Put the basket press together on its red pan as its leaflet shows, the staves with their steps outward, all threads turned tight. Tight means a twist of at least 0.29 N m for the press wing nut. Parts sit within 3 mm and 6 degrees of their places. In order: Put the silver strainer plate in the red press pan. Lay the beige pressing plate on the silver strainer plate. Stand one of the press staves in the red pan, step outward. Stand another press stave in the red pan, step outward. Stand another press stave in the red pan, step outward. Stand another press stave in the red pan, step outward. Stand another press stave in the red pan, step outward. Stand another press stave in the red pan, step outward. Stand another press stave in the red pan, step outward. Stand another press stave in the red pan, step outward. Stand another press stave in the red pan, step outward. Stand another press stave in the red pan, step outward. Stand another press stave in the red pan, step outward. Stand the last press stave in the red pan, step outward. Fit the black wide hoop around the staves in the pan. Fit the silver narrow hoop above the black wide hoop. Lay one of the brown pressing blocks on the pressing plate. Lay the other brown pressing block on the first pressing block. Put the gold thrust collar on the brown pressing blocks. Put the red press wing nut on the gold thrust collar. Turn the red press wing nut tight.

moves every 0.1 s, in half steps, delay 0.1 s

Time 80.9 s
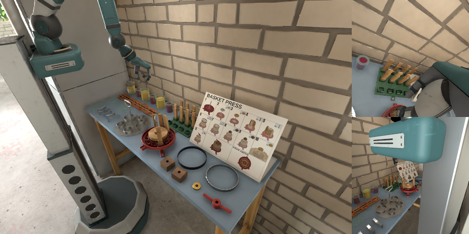C533 R446591489488599497597512522011t515529625i515565625m506544574e412449477

hold
R500502500
R500512500e500512500
R500524500e500526500
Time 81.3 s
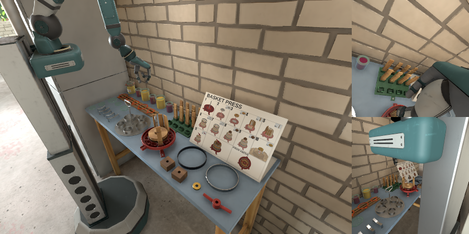C533 R446592489488599497597512522011t515529625i515565625m506544574e413450477

R500538500e500538500
R500548500e506548502
R500554500e508552502
R502550500e506550500
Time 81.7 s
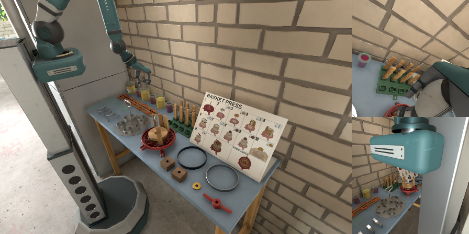C533 R446601489488599497597512522011t515529625i515565625m506544574e414459478

R502544498e502546500
R500542498e500542500
R500542500e500544500
R500542500e500544500
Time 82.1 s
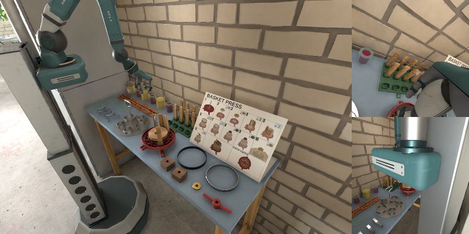C533 R446610489488599497597512522011t515529625i515565625m506544574e414468478

R500542500e500542500
R500540500e498540500
R500542500e498542500
R500542500e498544500
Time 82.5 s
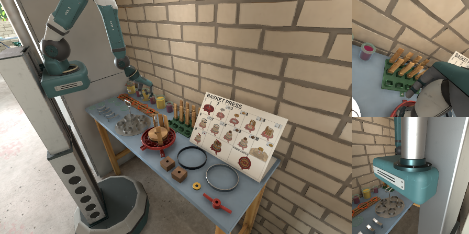C533 R446619489488599497597512522011t515529625i515565625m506544574e414477478

R500542500e498542500
R500532500e490534498
R500520500e488522498
hold
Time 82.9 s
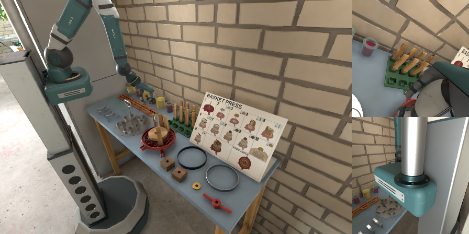C533 R446626489488599497597512522011t515529625i515565625m506544574e412484477

hold
hold
hold
hold
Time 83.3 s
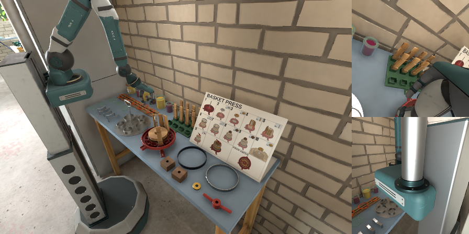C533 R446627489488599497597512522011t515529625i515565625m506544574e412484477

R526504501496492496500
R556510504490482490500
R590514509487474484500
R610516512483468481500
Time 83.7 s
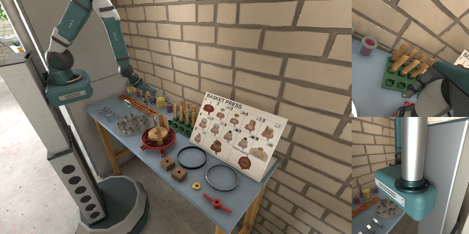C533 R454628489493599492595509529011t515529625i515565625m506544574e416487478

R620518512479464477500
R620520510477464477500
R620520510475464475500
R620518512475464475500
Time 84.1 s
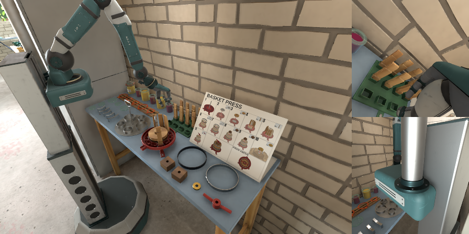C533 R479632491511597478586502551011t515529625i515565625m506544574e425497479

R616518512475468477500
R606522510477472479500t500506500i500496501
R572538507485480483500
R534552505492490490500t500506500i501495500
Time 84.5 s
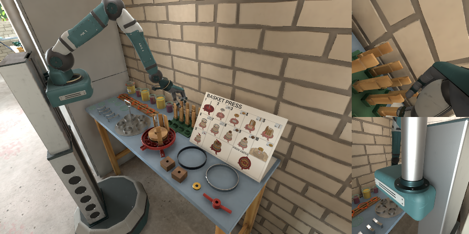C533 R502636492531589466573501568007t515532625i515563626m506544574e432508480

R510552502t500501499
R502544502t500502499i501496499m500500499
R500528502t500503500i500496500m500500501
Rt500501500i500498500m500499500
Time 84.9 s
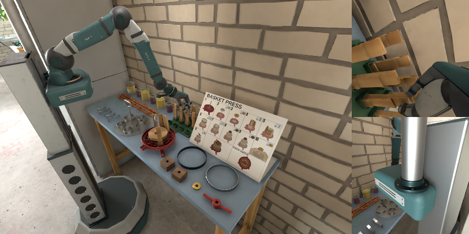C533 R505646492534587465572500570001t515535624i516558625m506544573e436517481

Rt500501500m500500499
R498498500t500502499i500498499m500500498
R498496500
R500476500t500502500m500500499
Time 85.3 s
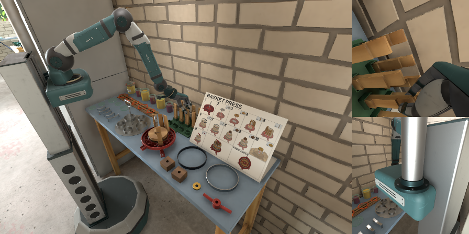C533 R504646492534587466572500570000t515536624i516557625m507544573e436517481

R500454498498498502500
R494438488490492512500
R487440474479486523500
R480458457469478537500m500500499
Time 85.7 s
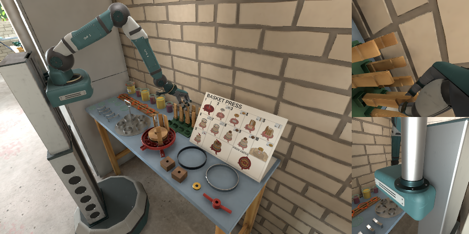C533 R504637491531587462569507572000t515536624i516557625m507544572e431507480

R476480443464468549500
R472494435464464555500
R470496433470460559500
R470492433476458559500
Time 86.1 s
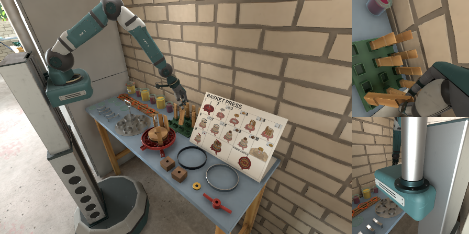C533 R497633479513584447543543579000t515536625i516557625m507544571e431504475

R468488431482458561500
R468486431490458562500
R469486429498458564500
R469486429504460564500
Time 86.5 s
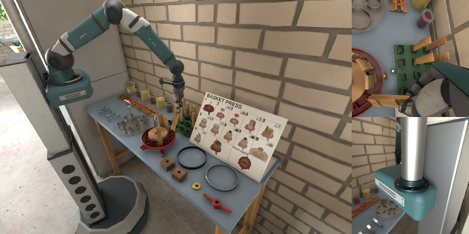C533 R490630465496580440496560580000t515536625i516557625m507544571e435511469

R468488431512462564500
R468494431520464565500
R468498433526466563500
R470504437532472559500
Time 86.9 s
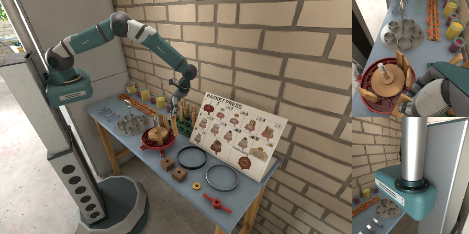C533 R483628451477580444451540577000t515536625i516557625m507544571e441527461

R474506445532478551500
R479508459527486539500
R487508474519492527500
R492506488509496514500
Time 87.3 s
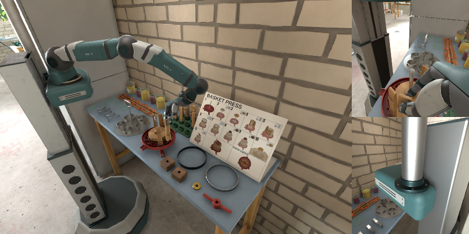C533 R478628440459580457433505574000t515536625i516557625m507544571e444546454

R496504498504498506500
R498500504
hold
Rt500504499i500497500
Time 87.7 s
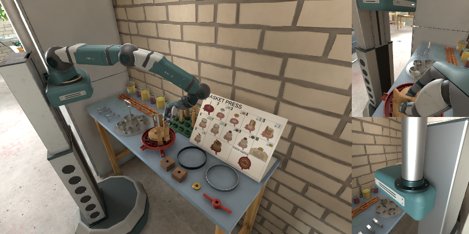C533 R477629439456580459432500573000t515536625i516557625m507544571e444548453

R500502504496500498500t501508497i501493498m500500498
R498506508494502494500m500500497
R494508514492502492500t501508497i502492497m500500497
R487510518494500490500m500500497
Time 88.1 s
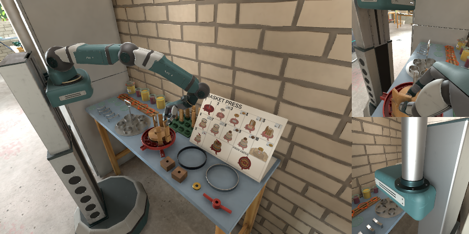C533 R477630441457580457432504574000t515538624i516556625m507544569e444544455

R485508515496500492500m500500497
R486508513498498496500m500500497
R490506508m500500497
R496502504
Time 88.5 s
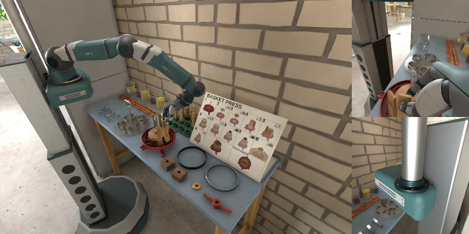C533 R474632444461580455432509573000t515538624i517556625m507544565e443539457

R498500500m500501498
hold
hold
hold
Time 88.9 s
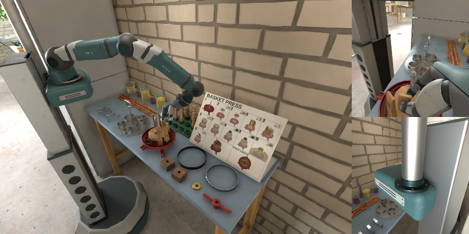C533 R474632444461580455432508573000t515538624i517556625m507545563e443539457

hold
R500502510492506502500
R501506520484510503500
R501508524484510503500
R499506518488508502500
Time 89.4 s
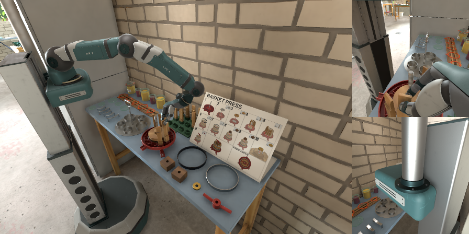C533 R474633447458576451435513575000t515538624i517556625m507545563e444541459

R500504508
R500502502498502500500
hold
hold
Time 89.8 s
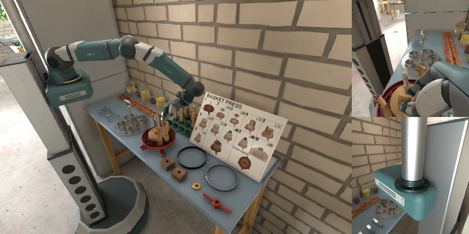C533 R474633448456574449437516576000t515538624i517556625m507545563e444542460

R498500498
R496502498
R498504498
R500508500
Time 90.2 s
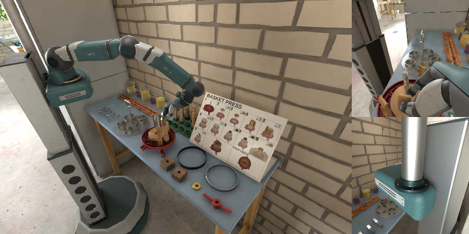C533 R473633448456574449437515576000t515538624i517556625m507545563e444542459

R500510500
R500512500
hold
hold
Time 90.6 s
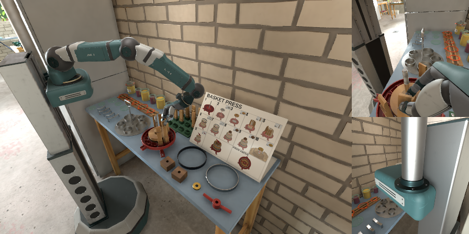C533 R473636448456574449437515576000t515538624i517556625m507545563e444544459

Rt502507498
hold
R500500500
R500504492500502500500
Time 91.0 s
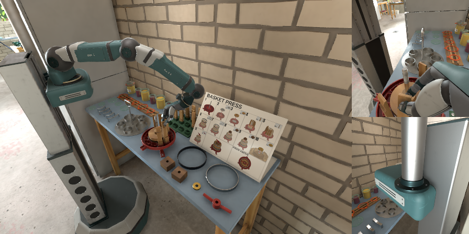C533 R474636448456574449437515576000t516538624i517556625m507545563e444544459

R501506482500504500500
R503508478500506500500
R503508478500506500500t501506498i500494498
R502506488t500502500i500498500
